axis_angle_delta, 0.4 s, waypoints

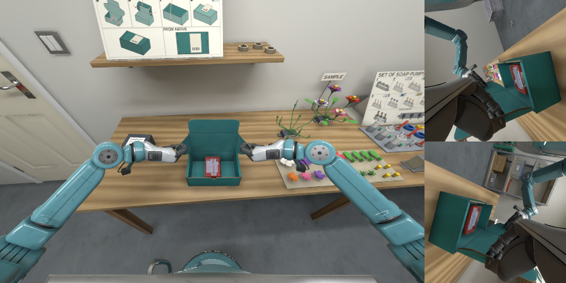R 498 -135 168, 81 36 -47, -40 92 0, 0, tips 15 38 122, 21 50 125, 5 55 123. L 492 126 168, 82 -33 -48, 37 93 0, 0, tips 15 -37 122, 21 -49 124, 4 -54 123. Base. Head 0 48. Camera 146 0 586, 67 0 -74, 0 -100 0

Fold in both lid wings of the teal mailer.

right position: -1.1 1.7 0.1; rotation: 0.00 0.00 -1.00 14.2; thumb: 0.5 3.2 -1.7; index: -0.3 -2.5 -1.5; middle: 0.0 -0.8 -0.4
left position: -1.0 -1.8 0.1; rotation: -0.03 -0.02 1.00 14.5; thumb: 0.5 -3.2 -1.8; index: -0.2 2.3 -1.3; middle: 0.1 0.9 -0.5
base: 0.0 0.0 0.0
head: -0.1 -0.2
